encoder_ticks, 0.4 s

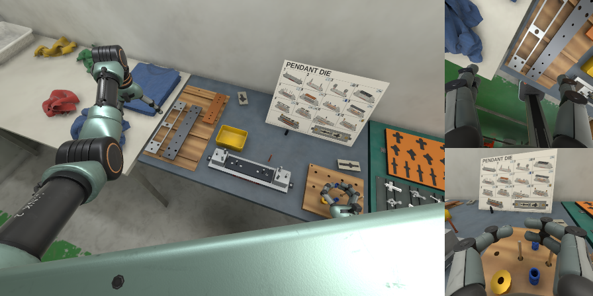R joints -41 26 80 41 45 84, 313 -475 95, 97 -24 -9, -24 -97 0, 16, tips 0 -18 130, 12 16 131, -12 16 131. L joints 51 0 48 0 -99 90, 657 237 218, 0 0 -100, 0 -100 0, 126, tips 0 75 145, 12 -74 147, -12 -74 147. Torso joints 863. Base. Camera 119 -10 807, 50 -7 -87, -14 -99 0
1583,2348,2955,2516,2562,3001,16,0,-18,130,12,16,131,-12,16,131,2631,2048,2590,2048,923,3072,126,0,75,145,12,-74,147,-12,-74,147,863,0,0,2048

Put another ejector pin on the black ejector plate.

1649,2310,2840,2431,2596,3064,17,0,-18,130,12,17,131,-12,17,131,2631,2048,2589,2048,924,3072,126,0,75,145,12,-74,147,-12,-74,147,863,0,0,2048
